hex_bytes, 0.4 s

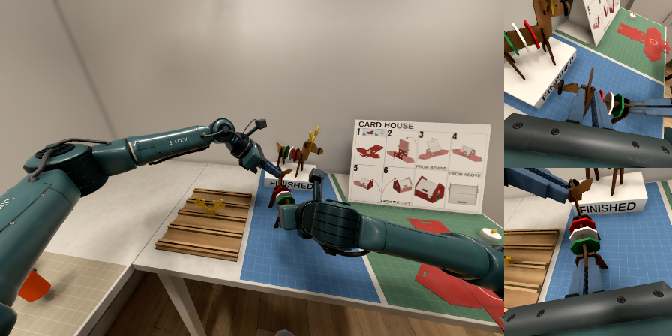R 107 340 335, -9 64 76, 99 1 12, 3. L 74 285 449, 75 66 9, 12 0 -99, 13. Base. Camera 431, 0 52 86, 100 0 0

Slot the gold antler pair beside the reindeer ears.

800800800800800800FFE7BA81567A7C17FC80FDAB800800800
